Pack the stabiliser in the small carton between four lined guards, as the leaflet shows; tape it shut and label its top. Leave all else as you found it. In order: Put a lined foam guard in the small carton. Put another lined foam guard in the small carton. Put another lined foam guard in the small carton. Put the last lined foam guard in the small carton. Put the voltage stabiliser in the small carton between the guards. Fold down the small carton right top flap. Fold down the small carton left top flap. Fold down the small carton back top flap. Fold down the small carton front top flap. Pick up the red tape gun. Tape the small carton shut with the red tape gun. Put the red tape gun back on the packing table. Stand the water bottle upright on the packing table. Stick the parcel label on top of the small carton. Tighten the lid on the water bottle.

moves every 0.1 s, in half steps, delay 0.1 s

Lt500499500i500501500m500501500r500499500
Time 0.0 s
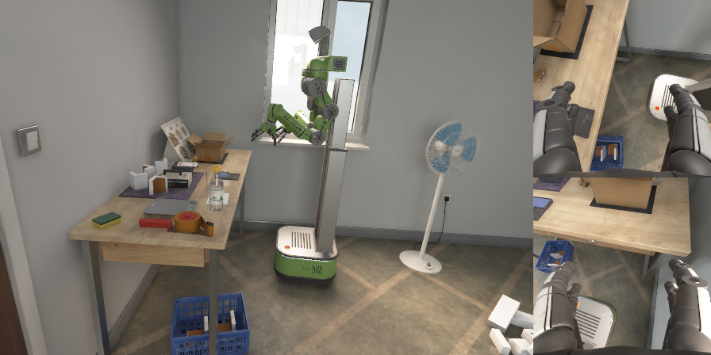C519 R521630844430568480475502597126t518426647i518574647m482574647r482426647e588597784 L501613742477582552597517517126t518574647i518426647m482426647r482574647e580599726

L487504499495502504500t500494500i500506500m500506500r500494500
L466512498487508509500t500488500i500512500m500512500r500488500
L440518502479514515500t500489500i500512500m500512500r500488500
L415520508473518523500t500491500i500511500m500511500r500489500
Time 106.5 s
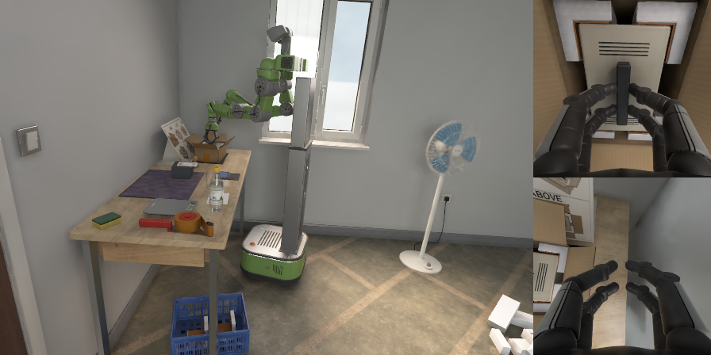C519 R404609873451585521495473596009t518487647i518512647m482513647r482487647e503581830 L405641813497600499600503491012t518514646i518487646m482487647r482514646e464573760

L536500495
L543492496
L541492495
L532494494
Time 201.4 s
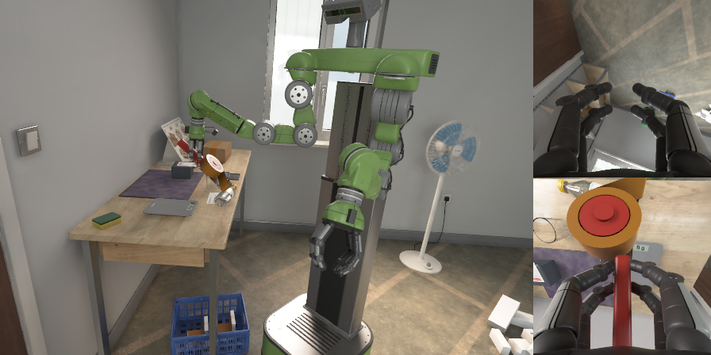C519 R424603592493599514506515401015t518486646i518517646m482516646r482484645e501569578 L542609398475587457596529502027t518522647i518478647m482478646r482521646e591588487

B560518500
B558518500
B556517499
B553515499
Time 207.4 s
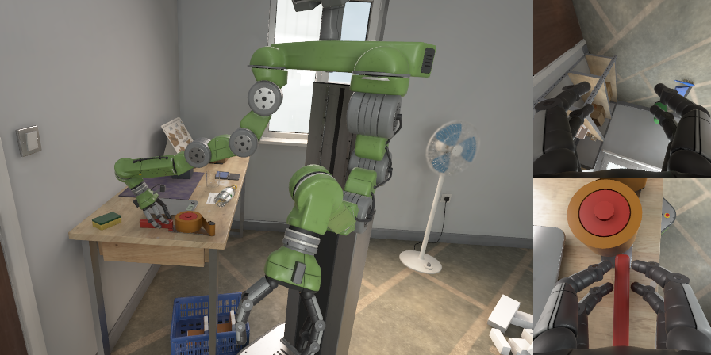C519 R404657536552585505511500401030t519477646i518523646m482523646r482477646e445580526 L510609348478588457597522495091t518554647i518446647m482447647r482553647e560588433

R487452499t500498500 L458524552492548460500
R487446499 L457524553495550459500
R488436500 L459522550497550460500
R488424500500500500500 L461522546500550460500
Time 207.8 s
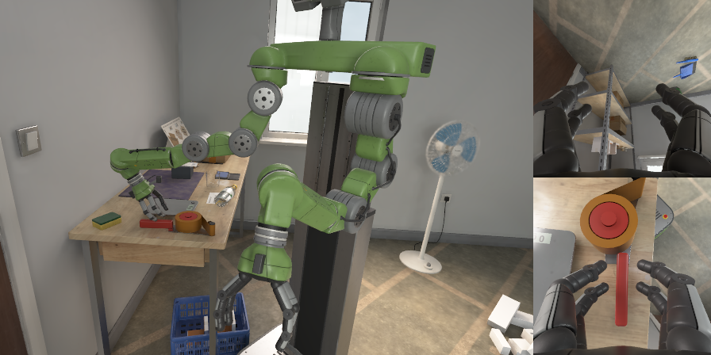C519 R401648536551586505511500401041t519472647i518529647m482529646r482471646e443574526 L501614358489590458592494462094t518555647i518445647m482445647r482555647e557589435

R487418499500498504500e498456499 L461522546501552461500
R485418502498494511500 L460522548503552462500
R483434508497488524500 L459524550504550460500
R483450513494484536500 L461524551504550460500
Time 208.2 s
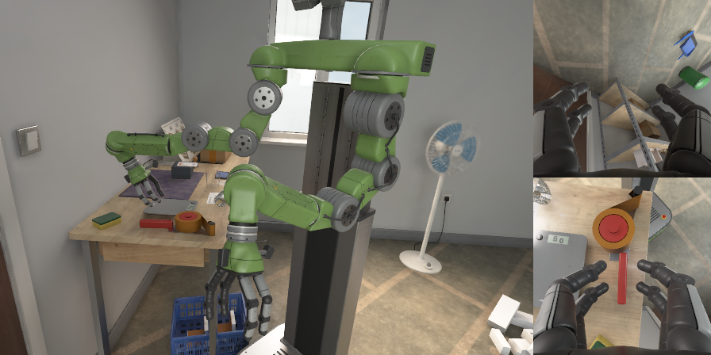C519 R397631536547588506513500401042t519472647i518529647m482529646r482471646e444565526 L492619368500592460566470431094t518555647i518445647m482445647r482555647e551588436

R483462515495480542500e561526501 L459522550506550461500
R483464515497480543500e562522499 L459524550510550461500
R484466514499478542500e559524500 L459524550514550464500
R484466514499478542500 L459524550514550464500
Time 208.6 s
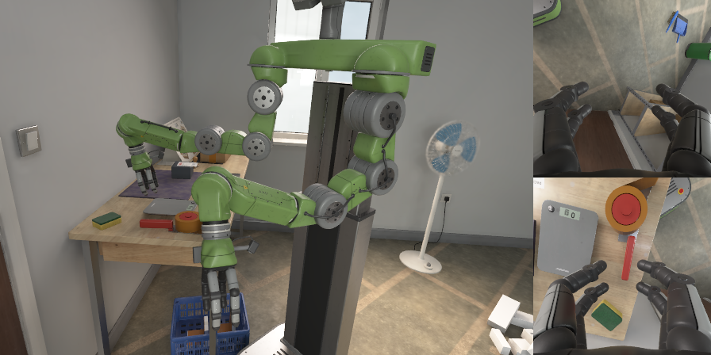C519 R392623539519598507526502403042t519472647i518529647m482529646r482471646e456569526 L484624379514591461526459412094t518555647i518445647m482445647r482555647e542586436

R484466514502478542500 L460522548514552464500
R483468515504480543500 L461520546515552462500
R483470515504480543500 L459522550516550463500
R484470514507480542500 L457524553518548464500
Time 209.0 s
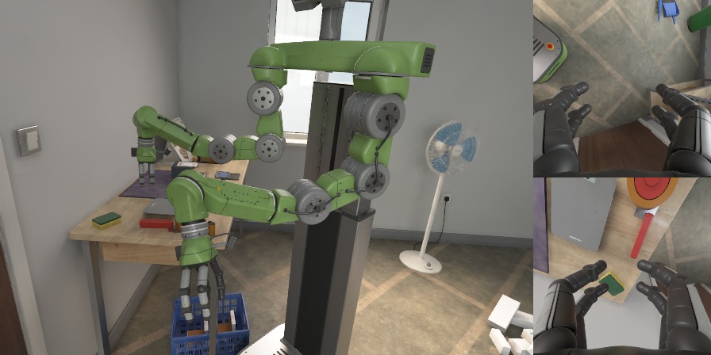C519 R387616542487599509539513409042t519471647i518529647m482529646r482471646e468577526 L475629389525589463480467407094t518555647i518445647m482445647r482555647e532584437

R484470514509480539500 L458524552520546465500
R486472510507484533500 L461522546520544468500
R490478508505488527500 L469518537516536475500
R496486507504492519500 L481512526512526481500
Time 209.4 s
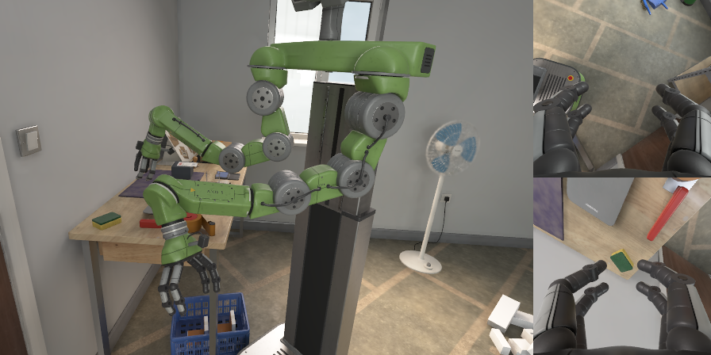C519 R382610545459591510545529416042t519471647i518529647m482529646r482471646e477584526 L466634399537586465444490418094t518555647i518445647m482445647r482555647e519579439

R500492504502496511500 L493504515
L500500504503504499500
hold
hold
